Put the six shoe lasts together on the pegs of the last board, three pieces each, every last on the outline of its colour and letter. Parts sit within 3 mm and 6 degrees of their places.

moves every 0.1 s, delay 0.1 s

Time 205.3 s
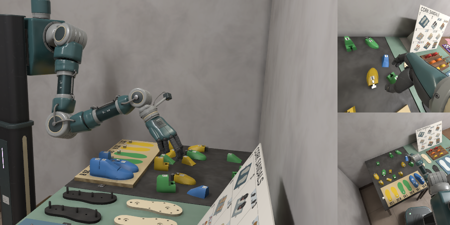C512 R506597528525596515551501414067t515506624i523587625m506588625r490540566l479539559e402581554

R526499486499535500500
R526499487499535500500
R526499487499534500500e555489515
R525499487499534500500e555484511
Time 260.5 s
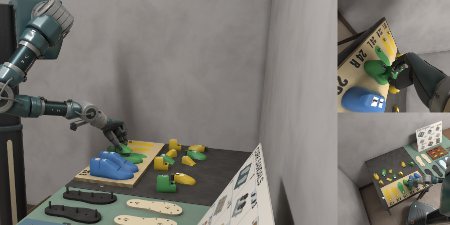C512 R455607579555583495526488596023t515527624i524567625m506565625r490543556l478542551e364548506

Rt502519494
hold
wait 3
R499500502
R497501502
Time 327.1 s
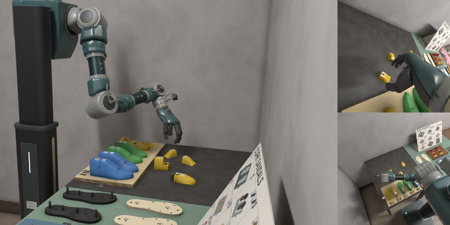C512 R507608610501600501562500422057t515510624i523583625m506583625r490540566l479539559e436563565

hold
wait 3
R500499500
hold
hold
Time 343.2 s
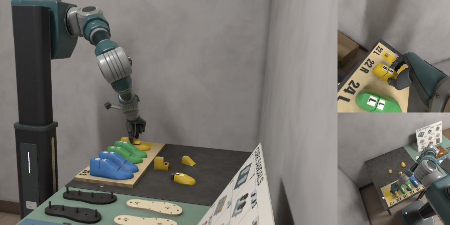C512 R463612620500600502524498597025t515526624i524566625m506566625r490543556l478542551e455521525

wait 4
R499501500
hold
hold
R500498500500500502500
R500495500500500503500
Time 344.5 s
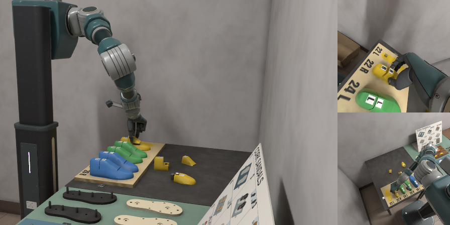C512 R463611620497600502524498597025t515527624i524566625m506567625r490543556l478542551e457518525

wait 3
R498500501
R497500501500500498500
R497502502t503520494i499491497
R498504501
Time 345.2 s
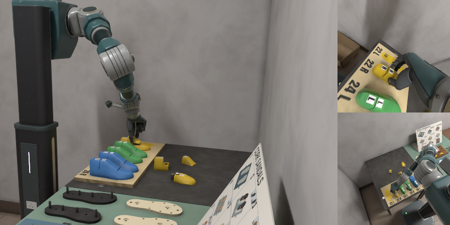C512 R463611620498600502524498597025t515527624i524566625m506567625r490543556l478542551e456519525

R499506501
R500506502
R499506502
R499500501
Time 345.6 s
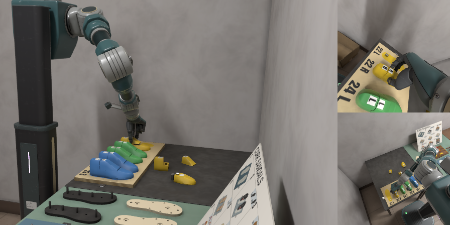C512 R463612620499600503524498597025t516526624i524566625m506566625r490543556l478542551e455520525

R499500500
hold
hold
hold
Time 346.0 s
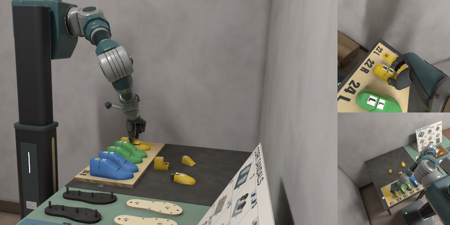C512 R463612620499600503524498597025t516526624i524566625m506566625r490543556l478542551e455520525

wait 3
R501492500
R505485499
R517483499e510485498
R529487498t501519495e503492498
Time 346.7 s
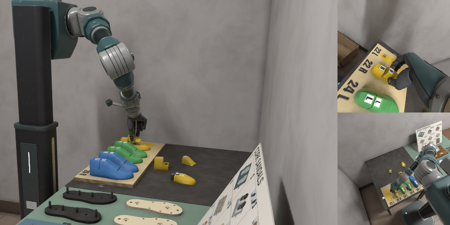C512 R464608619499600502524498597025t516527624i524566625m506566625r490543556l478542551e456518525

R542491497e505496501
R549495496499499500500e513495505
R553498496e522493509
R553500496e526492512
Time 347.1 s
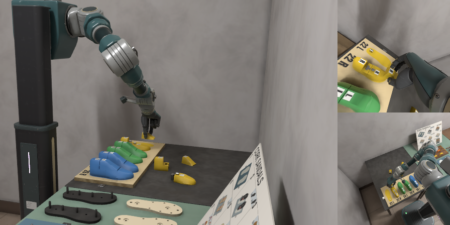C512 R482605618499600502523499597025t515527624i524566625m506567625r490543556l478542551e459515525

R553502496e528492514
R553504496499499500500e521502515
R548512497e505524515
R540520497e492541516
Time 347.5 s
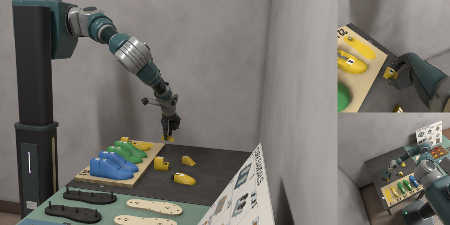C512 R505606616498600501522500598025t515527624i524566625m506567625r490543556l478542551e469513530

R524527498e491539516
R512528499
R503524500
R500517500
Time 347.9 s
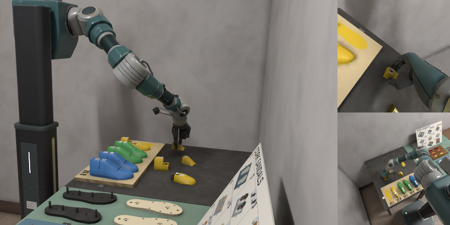C512 R514617615498600501522500598025t515527624i524566625m506567625r490543556l478542551e467526536

R498509501
hold
hold
hold
hold
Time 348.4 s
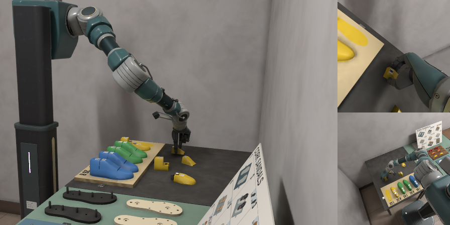C512 R514621615499600501522500598025t515527624i524566625m506567625r490543556l478542551e466530538

hold
R500499500
hold
hold
R499499500
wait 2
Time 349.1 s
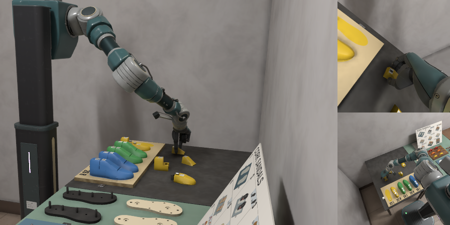C512 R514621615499600501522500598025t515527624i524566625m506567625r490543556l478542551e466530538

R499502501
R499504501
R499505501
R499506501
R499506501
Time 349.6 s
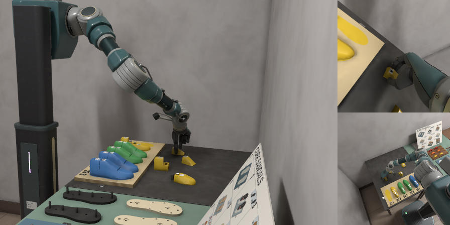C512 R514622615499600501522500598025t515527624i524566625m506567625r490543556l478542551e466531539

R499505501
R499499500
hold
hold
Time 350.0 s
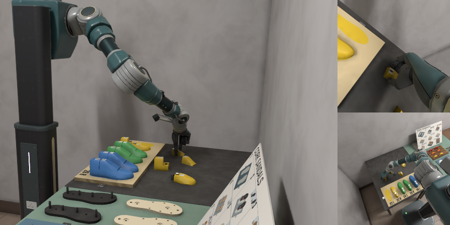C512 R514623615499600501522500597025t515527624i524566625m506567625r490543556l478542551e465532539

hold
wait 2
Rt501516496i499493499m500493498
Rt500506499i500497500m500497499
Rt500499500i500500499m500501500
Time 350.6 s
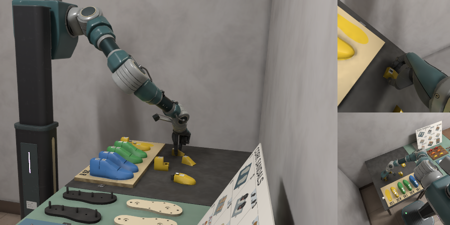C512 R514623615499600501522500598025t515527624i524567625m506567625r490543556l478542551e465531539

Rt500499500i500501500
Rt500499500i500502500m500502500
Rt500498500i500503500m500502500
Rt500495500i500505500m500506500r500499501l500500501
Rt500490500i500510500m500510500r500498504l501498503
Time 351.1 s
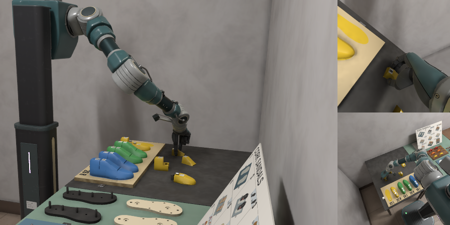C512 R514623615499600501522500598030t515524624i524569625m506569625r490543556l478542551e465531539

Rt500490500i500510500m500511500l501498505
Rr500499507l500499503
Ri499503500l500500502
Rr500500504l500500502
